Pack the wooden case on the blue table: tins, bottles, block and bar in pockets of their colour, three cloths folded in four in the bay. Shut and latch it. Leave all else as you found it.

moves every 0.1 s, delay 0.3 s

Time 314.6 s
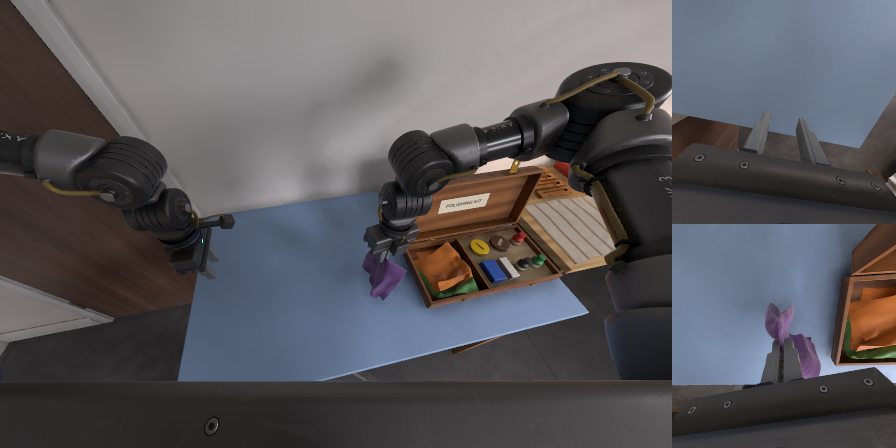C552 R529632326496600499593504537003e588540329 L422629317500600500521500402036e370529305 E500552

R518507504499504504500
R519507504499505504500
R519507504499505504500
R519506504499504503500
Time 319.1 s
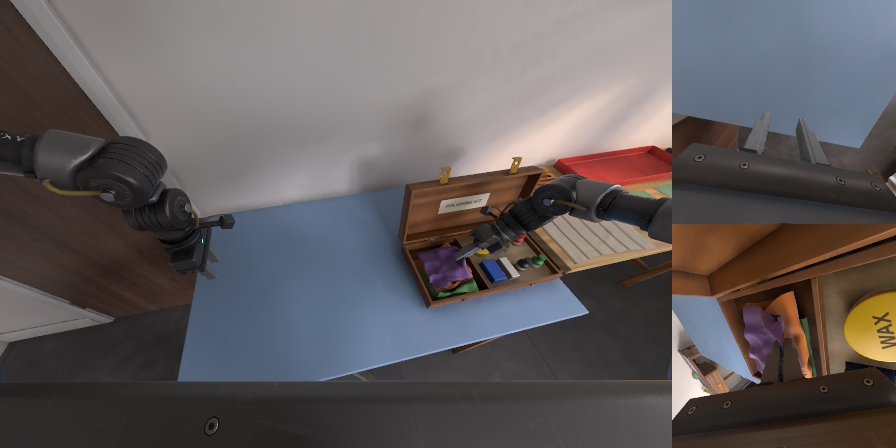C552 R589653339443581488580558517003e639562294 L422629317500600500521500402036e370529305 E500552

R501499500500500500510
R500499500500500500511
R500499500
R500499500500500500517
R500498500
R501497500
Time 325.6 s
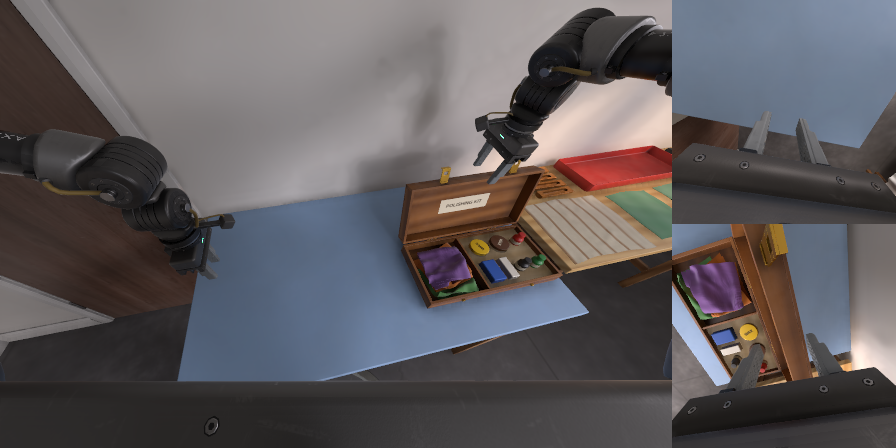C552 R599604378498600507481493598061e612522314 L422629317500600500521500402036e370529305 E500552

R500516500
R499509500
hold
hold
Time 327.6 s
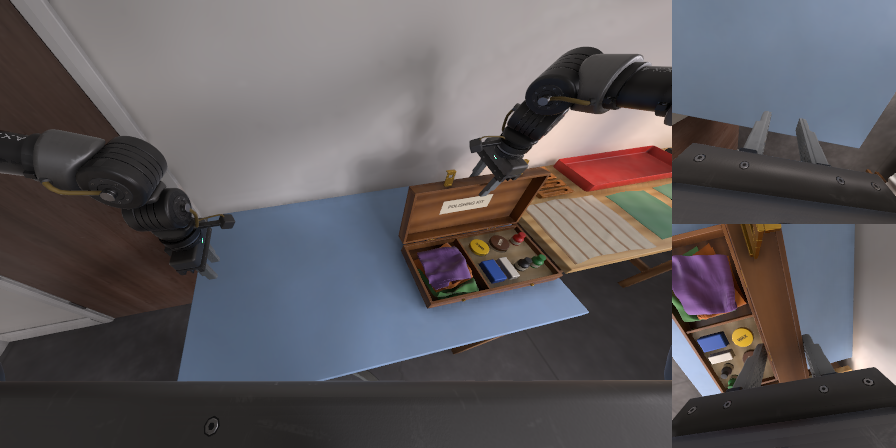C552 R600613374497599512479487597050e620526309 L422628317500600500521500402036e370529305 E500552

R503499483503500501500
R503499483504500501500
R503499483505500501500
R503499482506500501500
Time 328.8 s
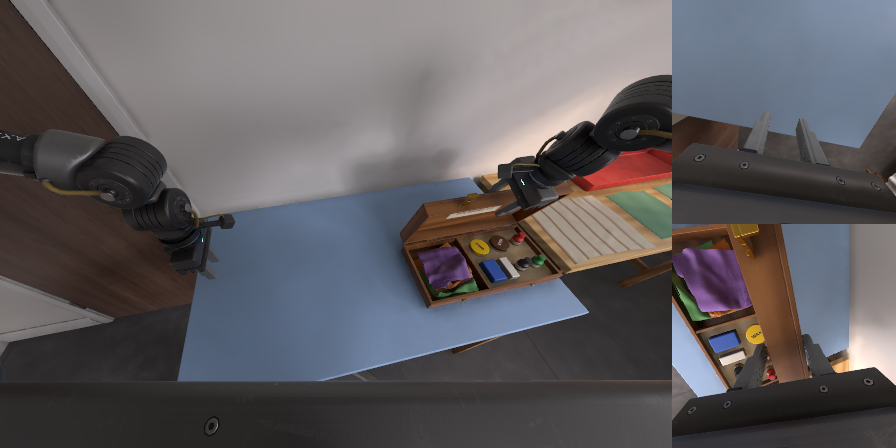C552 R604612355493594533480467592049e644532283 L422628317500600500521500402036e370529305 E500552

R503505484509500502500
R503505484509500502500
R503506484509500502500
R503506485509500502500
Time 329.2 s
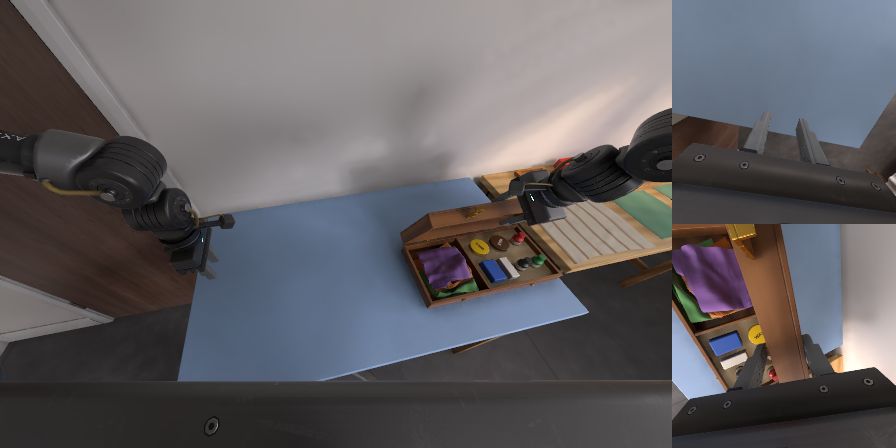C552 R605613349491590544482455588049e650539272 L422628317500600500521500402036e370529305 E500552

R503507485509500502500
R503508485509500502500
R503508485509500502500
R503509485509500502500
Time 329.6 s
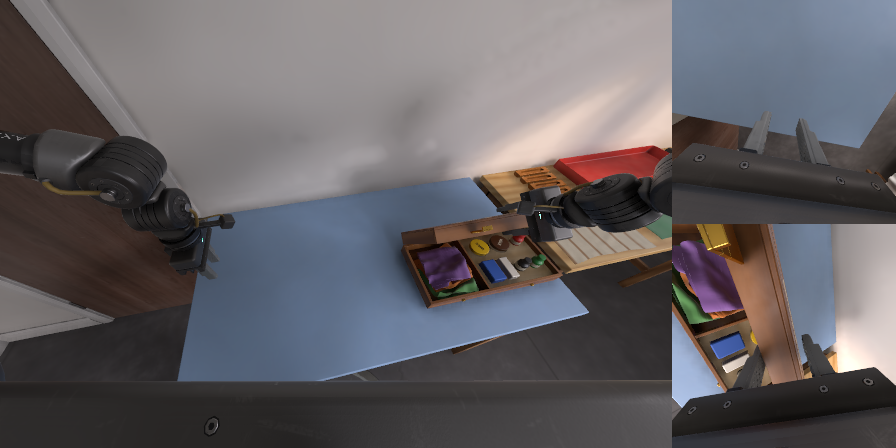C552 R606615344489584553483446582049e654545262 L422628317500600500521500402036e370529305 E500552

R503509486508500502500
R503511487508500502500
R502511487508500502500
R502511488508500502500e500508470
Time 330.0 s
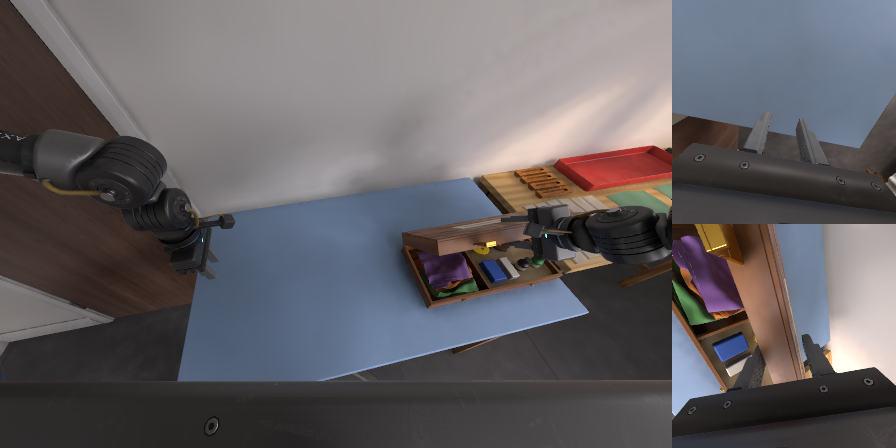C552 R607618338487577562484436575049e657553249 L422628317500600500521500402036e370529305 E500552

R502510488508500502503e499503473
R502511489508500501500e499499479
R502512489507500501505e499500482
R502512490507500501500e499498488
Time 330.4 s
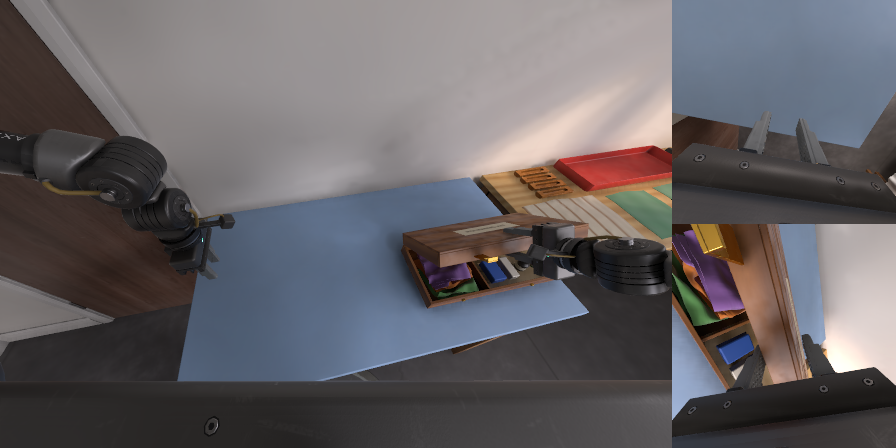C552 R608623333485569571486428567049e657558235 L422629317500600500521500402036e370529306 E500552

R502512491506500502500e500496493
R502513491506500502500e500496499
R502512492505500501500
R502511493505501501500
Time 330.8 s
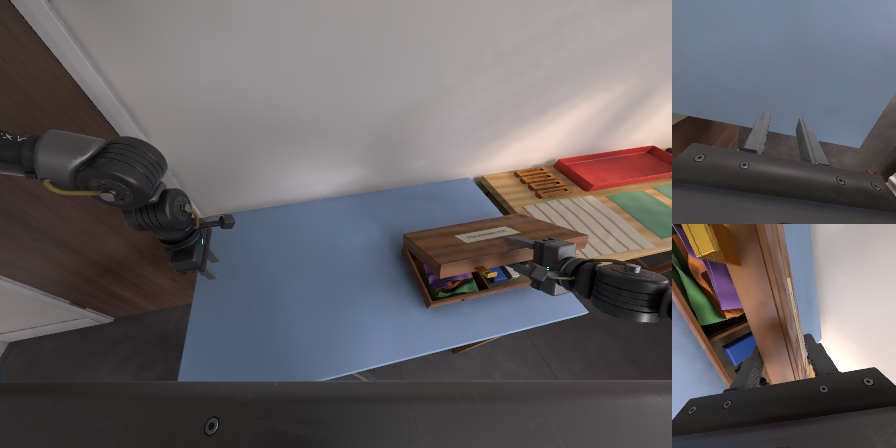C552 R609628329484562577487421561055e657558230 L422629317500600500521500402036e370530306 E500552

R501510494504501501503
R501509495503500501500
R501508496502500500500e501499509
R501507497502500500500e501498510
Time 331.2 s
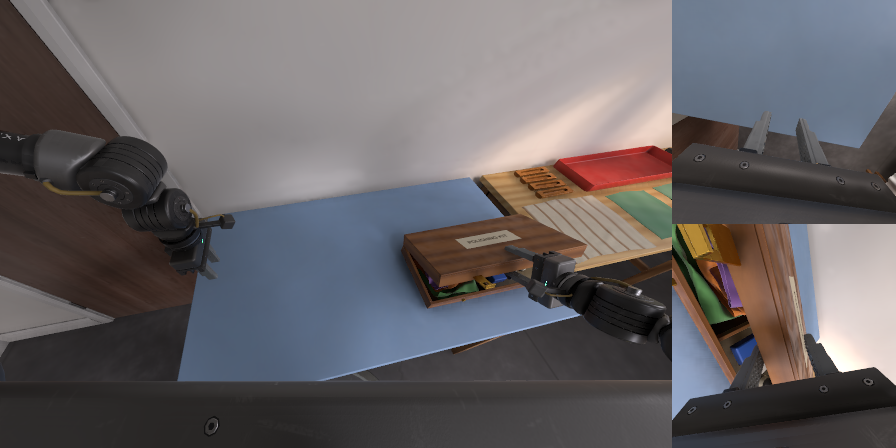C552 R610632326483557580488418556055e657557230 L422629317500600500521500402036e370529305 E500552

R500505497e501499509
R500503498e500501505
R500502499501500500500e501499504
hold
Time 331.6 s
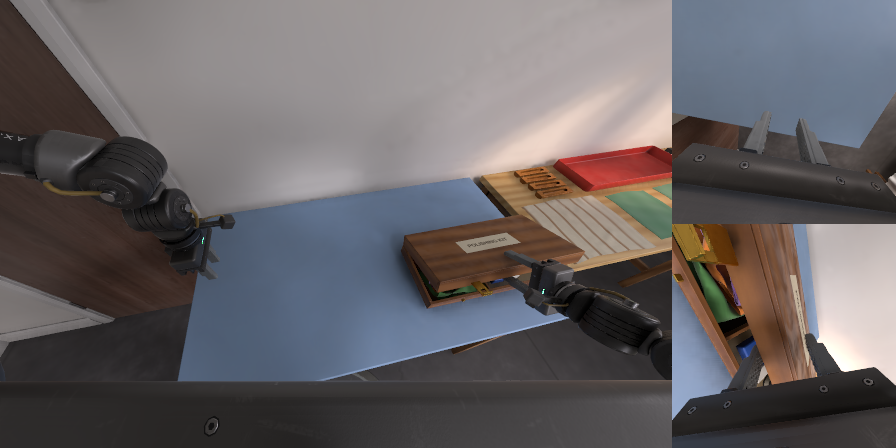C552 R610636324483554582489416553058e657558233 L422629317500600500521500402036e370530306 E500552

hold
hold
R500500500
R500502499
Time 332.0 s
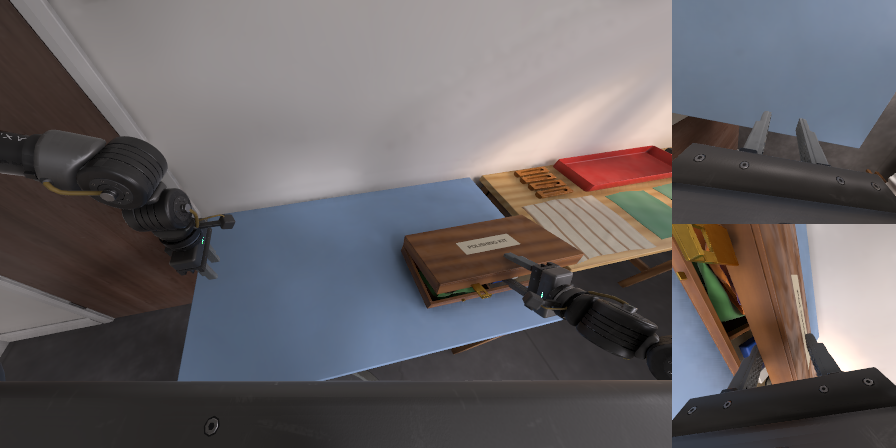C552 R610637324483553583489415552058e657557235 L422629317500600500521500402036e370530306 E500552

R500505497501500501500
R500507496502500501500
R501507496
R501508495502500500500
R501508495
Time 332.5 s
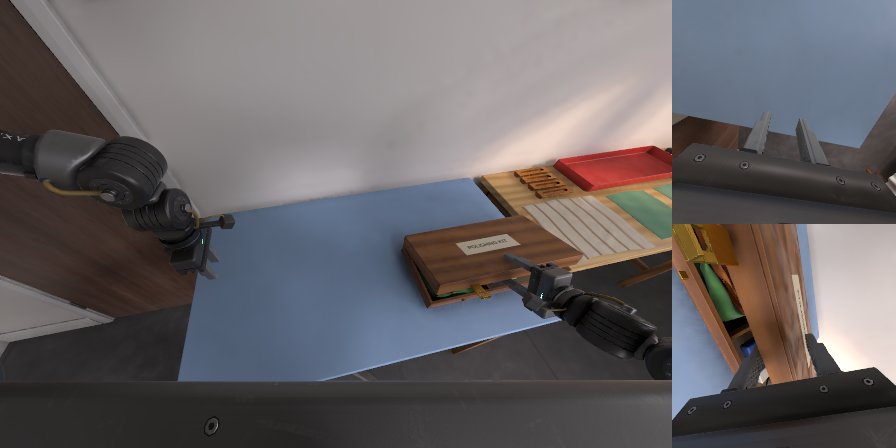C552 R610638323483553583489415551058e657558237 L422629317500600500521500402036e370530305 E500552

R501509495501500500500
R501508496
R501508496
R500506496
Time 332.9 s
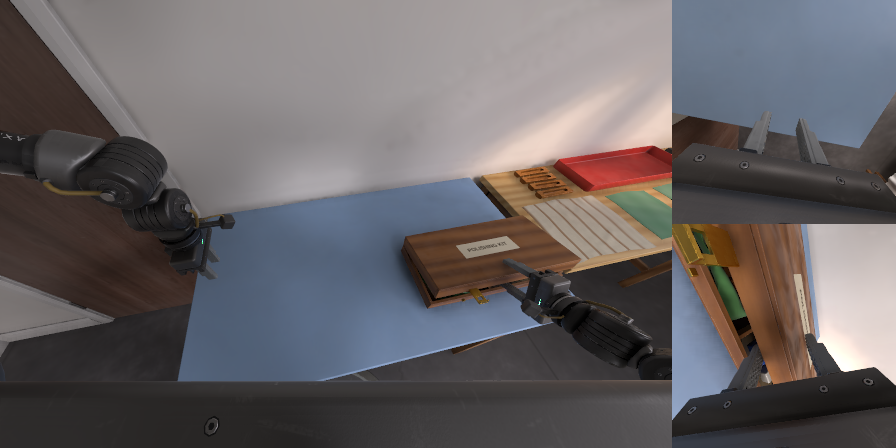C552 R611641321482551584490414550058e657559240 L422629317500600500521500402036e370529305 E500552

R500505497
R500504497
R500503497
R500502497
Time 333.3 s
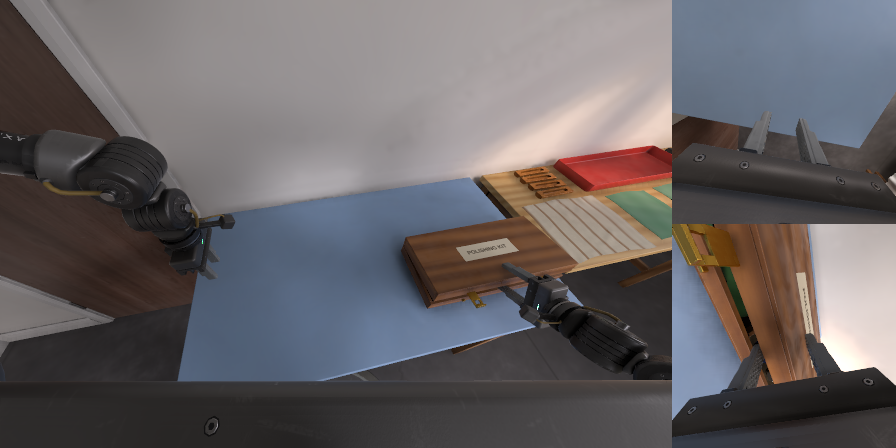C552 R611644320482550585490414549058e657561242 L422629317500600500521500402036e370529305 E500552

R501501498
R501501498
R500501498
R500500498
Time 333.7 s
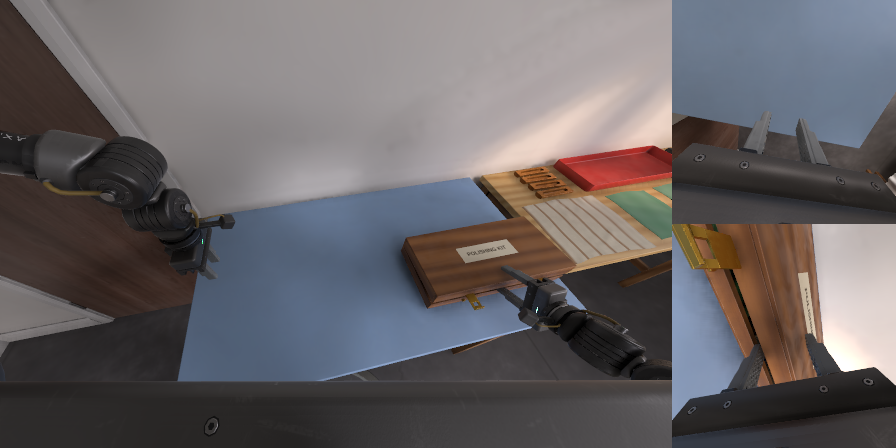C552 R611646319482550585490414549058e657561243 L422629317500600500521500402036e370529305 E500552

R500500498
R500499497
R500498496
R501496496
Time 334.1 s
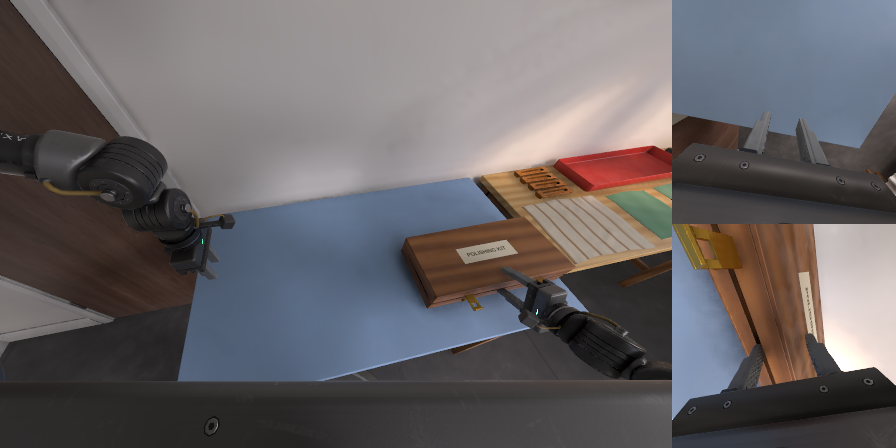C552 R611646318482550585490414549058e657561243 L422629317500600500521500402036e370529305 E500552

R501496495
R501496494
R501497493
R502496492499500500500e501494491
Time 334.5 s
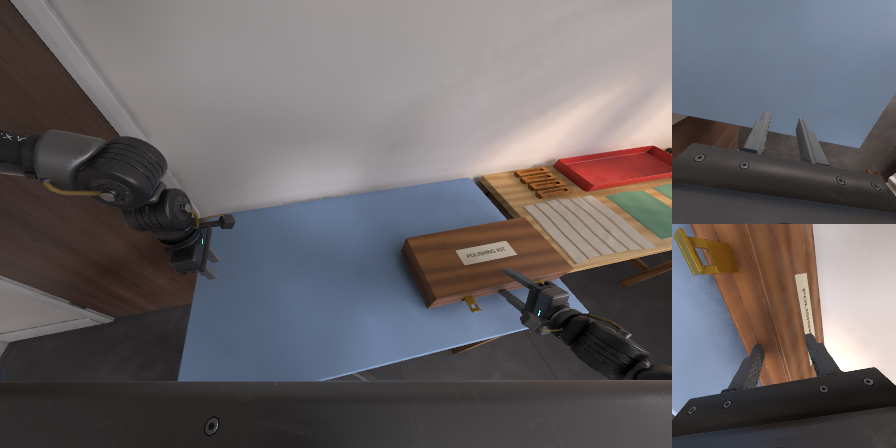C552 R612645317482550585490414549058e657560241 L422629317500600500521500402036e370530305 E500552

R502495490498500500500e501490492 Le500499500
R502492489497500499500e502487489
R502492488495500499495e501484485
R502489490494500499500
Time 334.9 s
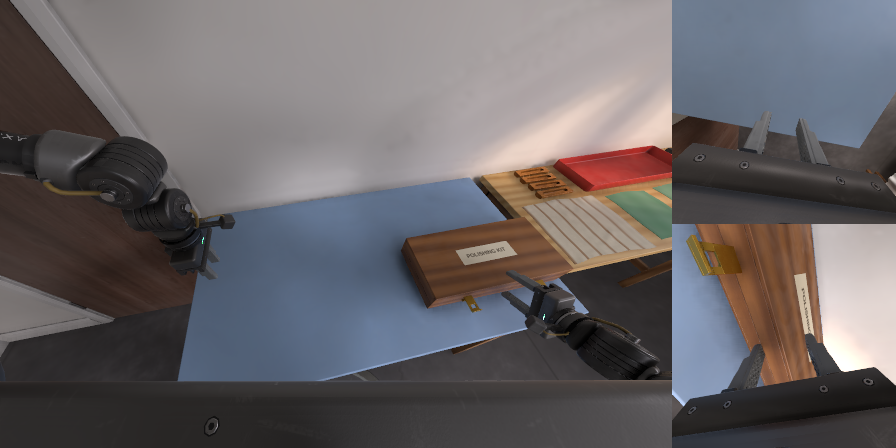C552 R612644314483551584490414550058e657558238 L422629317500600500521500402036e370530306 E500552

R502489491494500499494
R501490492495500499500
R501491493495500499500
R501493496496500499500
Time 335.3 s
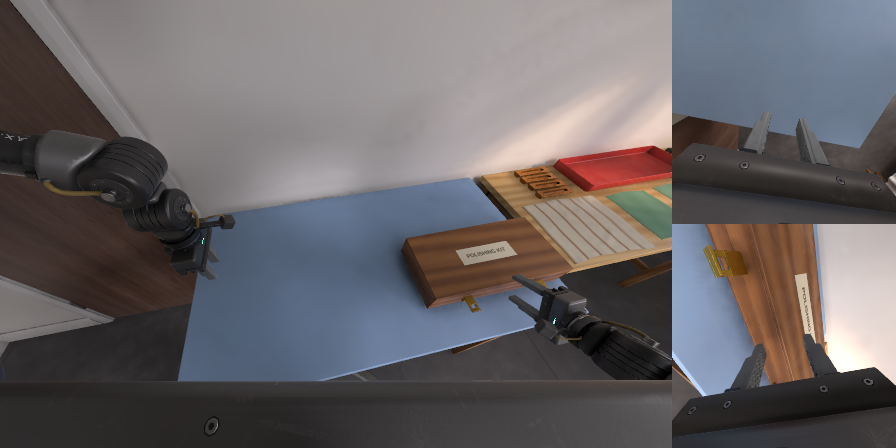C552 R613641311483556581489417554053e657553233 L422629317500600500521500402036e370529305 E500552

R501495498
R500497499
hold
hold
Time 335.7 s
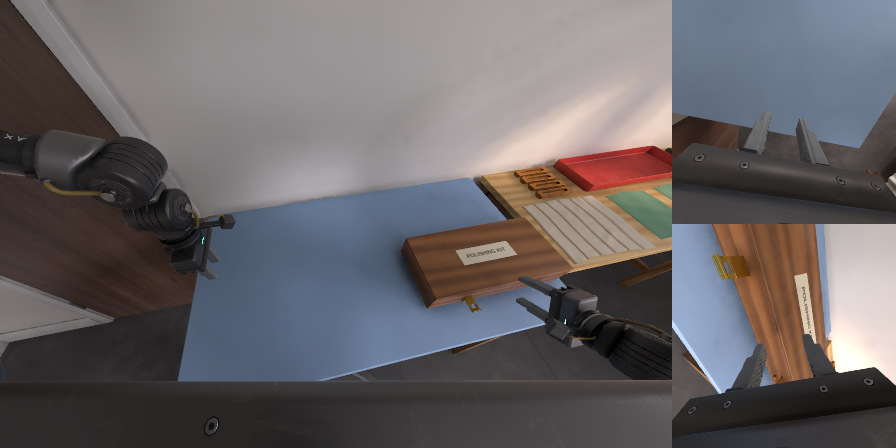C552 R613638308484561577488421560051e657547227 L422629317500600500521500402036e370530306 E500552

hold
R498498501497499499497
R495495503494498498493
R492490505491497496500
R489487506489496495494
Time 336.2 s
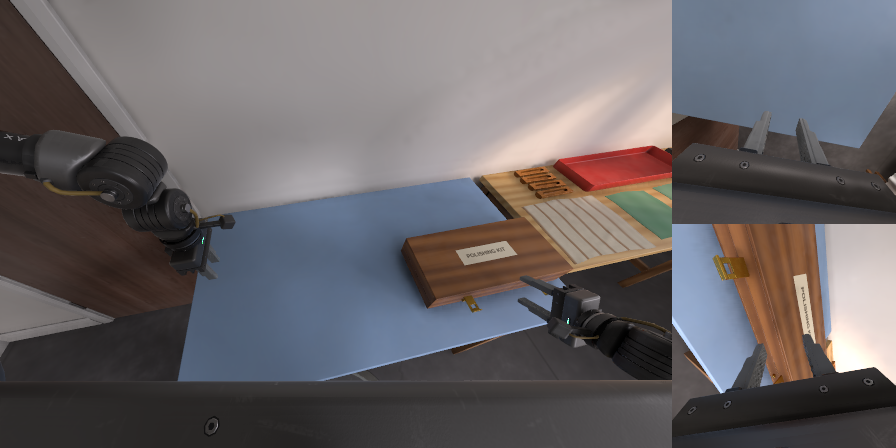C552 R614637308484561577487421560051e656547227 L422629317500600500521500402036e370529306 E500552

R487486507487496494500
R485486508486495494495
R483488509485495493500
R484490509485495493496
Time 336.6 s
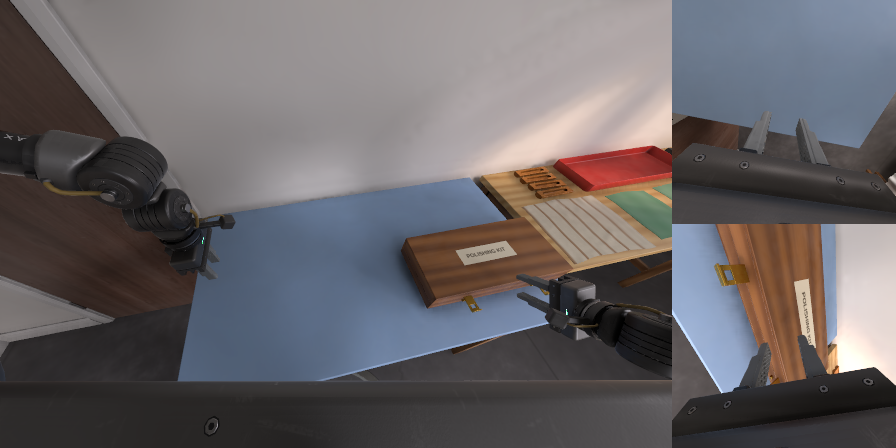C552 R611634310484569570482428567038e656544226 L422629317500600500521500402036e370530306 E500552

R482493510485495493500
R481496511485494493495
R479498512486493493500
R478499513488492494495
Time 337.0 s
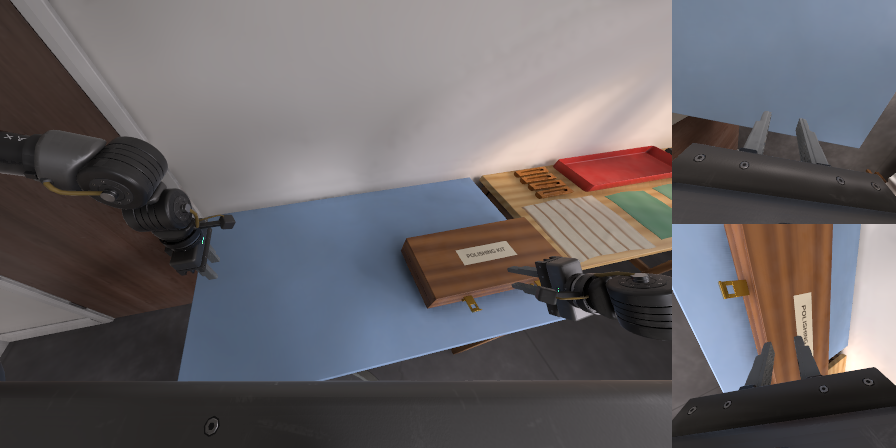C552 R605629313487582556472443577029e657547235 L422629317500600500521500402036e370529306 E500552

R475499513489491495500e482520567
R473499512489491495495e481502565
R470499513489491495500e477485566
R469499514488491495496e472476565
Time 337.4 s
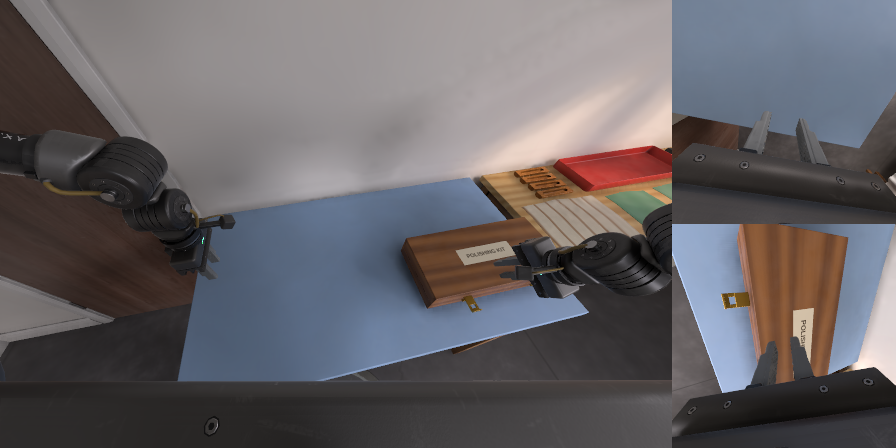C552 R596627318490592538460461583019e654562263 L422629317500600500521500402036e370529305 E500552

R467498515488490495500e468475563
R465498516488490495500e463475560 Le501500500
R463499517489490495500e457475557
R462499517489491495496e454473553
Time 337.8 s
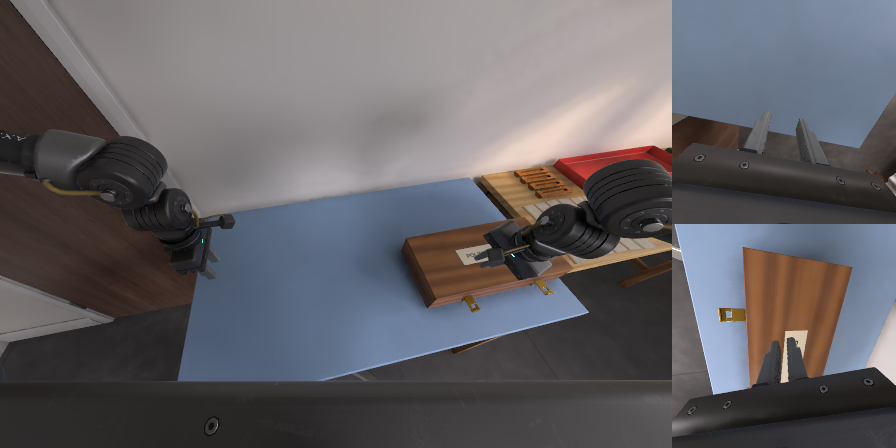C552 R586627322492596526450474582010e647557282 L422629317500600500521500402036e370529306 E500552

R464499515490492496500e455474544
R468499514492493497497e459477535
R476499511494494498500e469483524
R483499508496496498500e477489517
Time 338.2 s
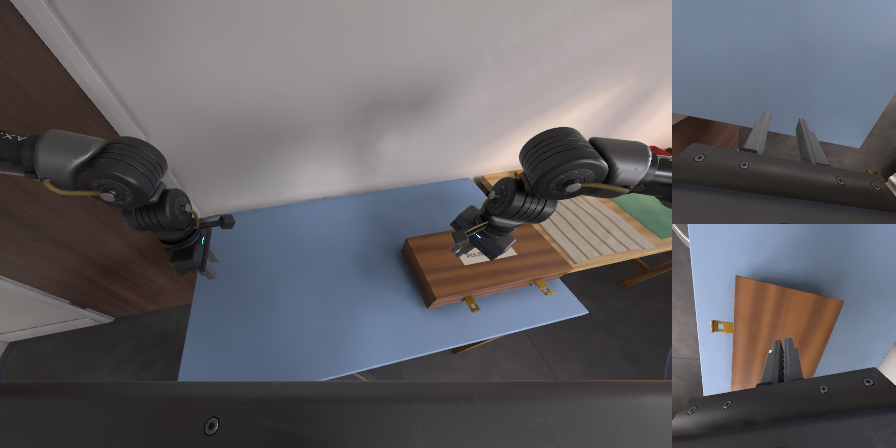C552 R571626329497600508437492577002e627545308 L422629317500600500521500402036e370529305 E500552

R491500504497498499500e487493509
hold
hold
hold
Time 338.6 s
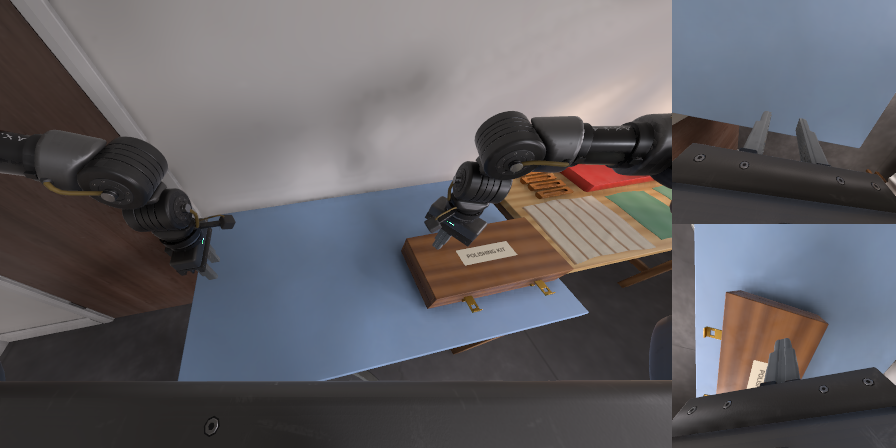C552 R563626333500600501432499573000e618541315 L422629317500600500521500402036e370529305 E500552

hold
hold
B500500497
B499500490
B497500480
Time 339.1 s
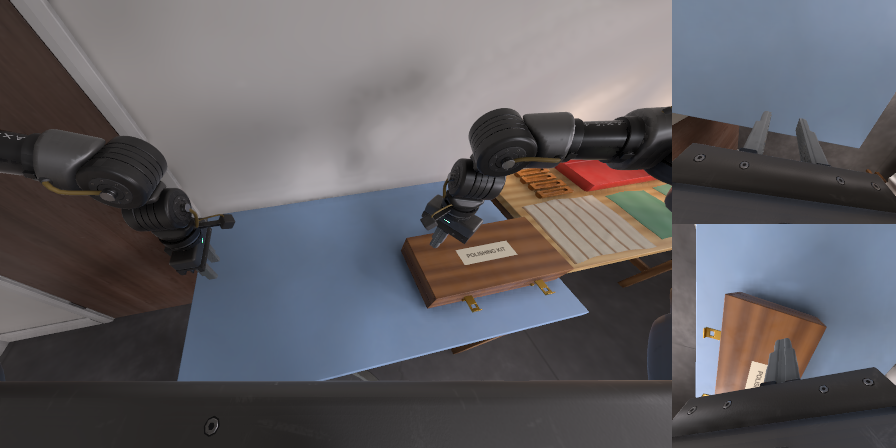C552 R562626334500600499431500573000e617539316 L422628317500600500521500402036e370529305 E500552

L501500500 B496500470
B495500462
R501500499 B494500454
L501500500 B493500447
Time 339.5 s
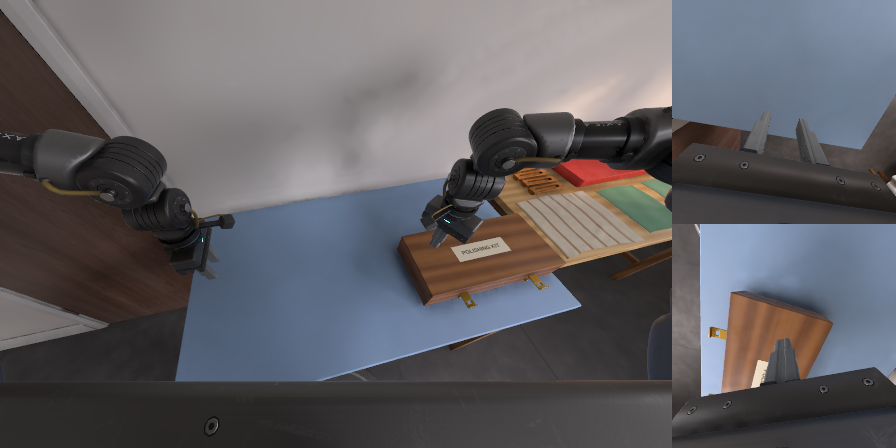C552 R562626334500600499432500573000e616539317 L422629317501600500521500402036e369529304 E500552

R501500499 B492500439
L501499500 B491501432
B490501427
B490501423
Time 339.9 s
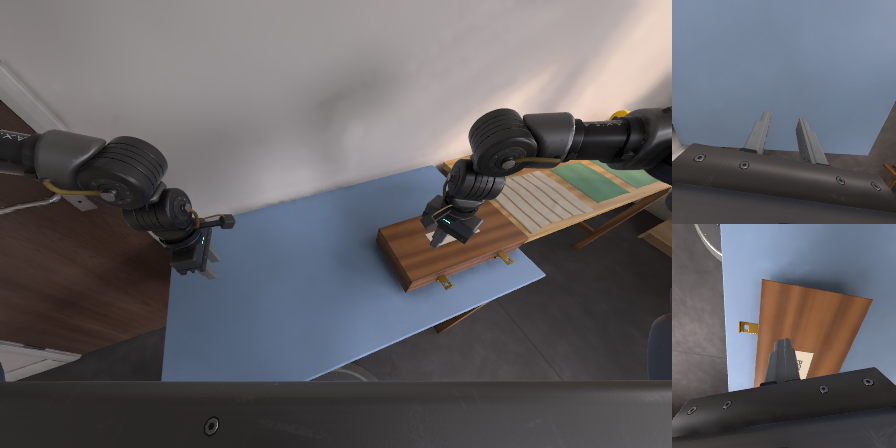C552 R562626333500600499432501573000e617539315 L422629317500600500521500402036e370529305 E500552

B489501419
L500500500 B489501415
B489501413
R501499499 B489501412
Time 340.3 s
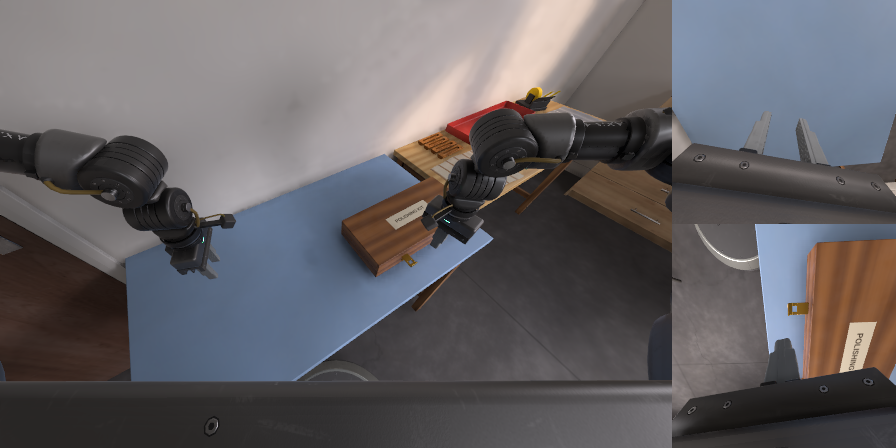C552 R562626333500600499432500573000e617539315 L422628317500600500521500402036e370529306 E500552

B488501413
B488501413
B489501415
B490501418
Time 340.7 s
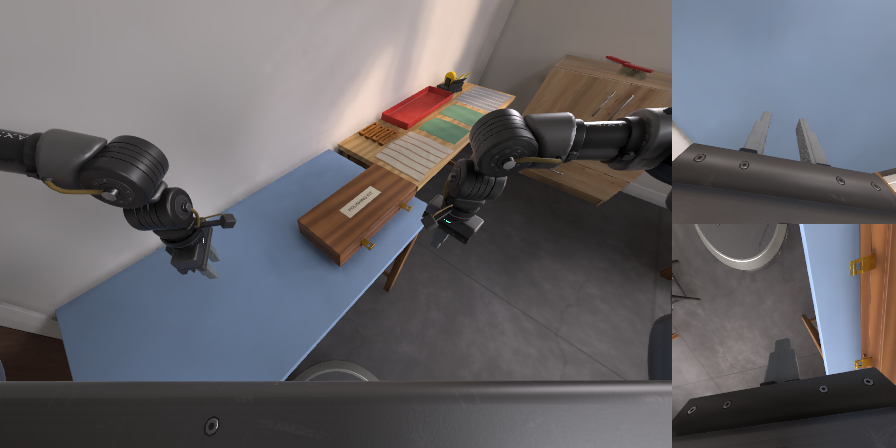C552 R562626333500600499432500573000e617539315 L422628317500600500521500402036e370529305 E500552

B490501421
B490501426
B491501432
L499500499 B492501438
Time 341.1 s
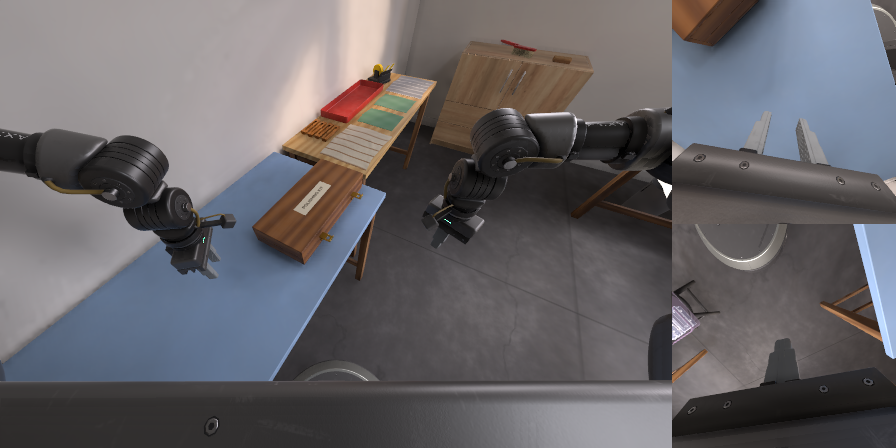C552 R562626333500600499431500573000e617539315 L422628317500600500521500402036e370529306 E500552

R499500500 B493501445
B494501452
B495501460
R499500500 B496500470
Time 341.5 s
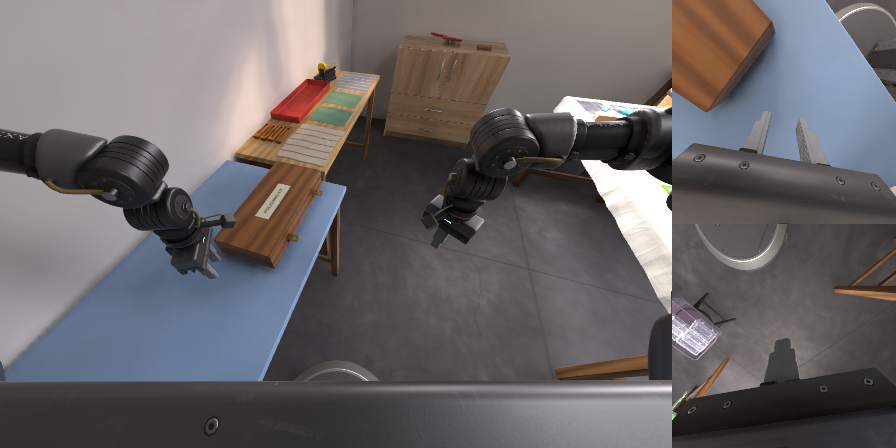C552 R562626333500600500431500573000e615539318 L422628317500600500521500402036e368529304 E500552

L499500499 B497500478
B498500487
R498500501 L498500499 B501500497
B511500511
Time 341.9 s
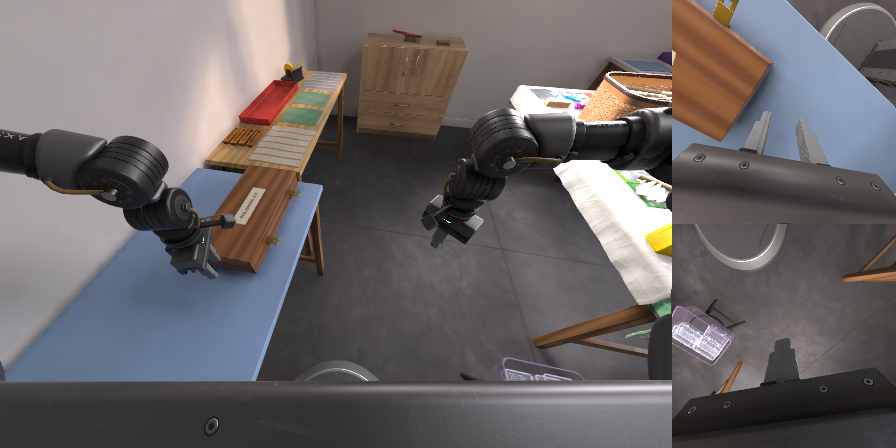C552 R562626333500600500432500573000e616539316 L422628317500600500521500402036e369529305 E500552

R499500501 B524501528
B539502543
R498502505 L498503504 B551503555
L498503503499499500500 B559503562
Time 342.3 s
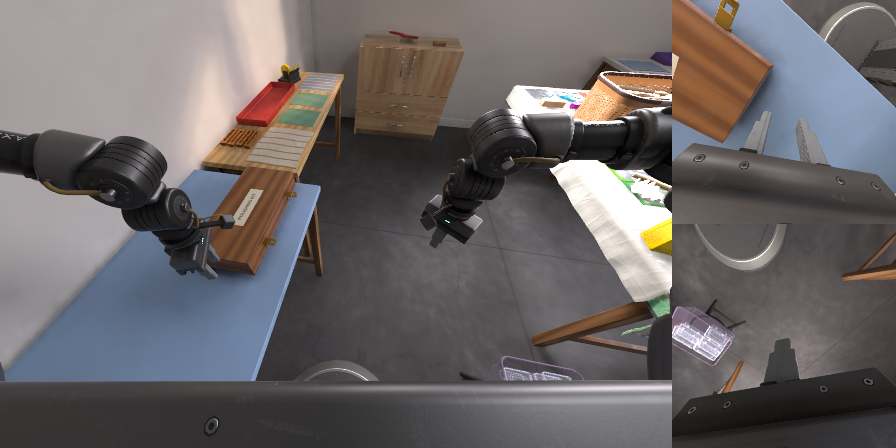C551 R562626334500600500432500573000e616540317 L421628317500600501521501402036e369529307 E500552

R498501502 B563504568
R499499499 B564504570
L499499498 B561504569
B554503559
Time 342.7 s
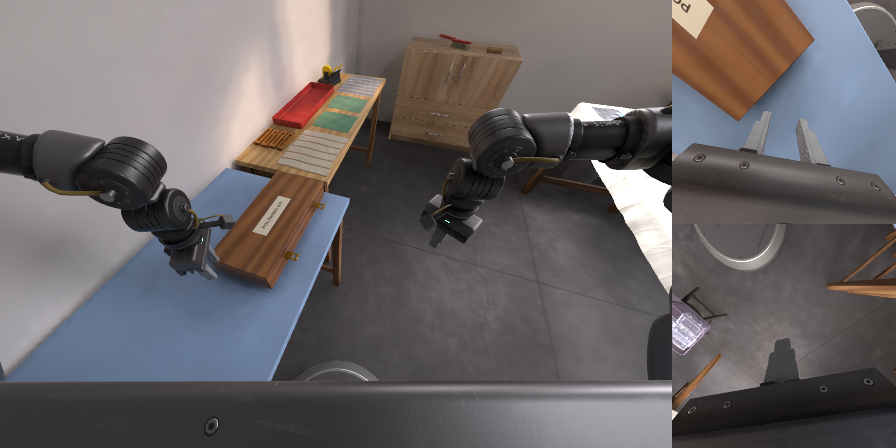C552 R562626334500600499432500573000e616540315 L421629316500600500521500402036e370529305 E500552

B545502550
B531501534
R502499496501500500500 L502498497 B516501520
R502498495 L502497497
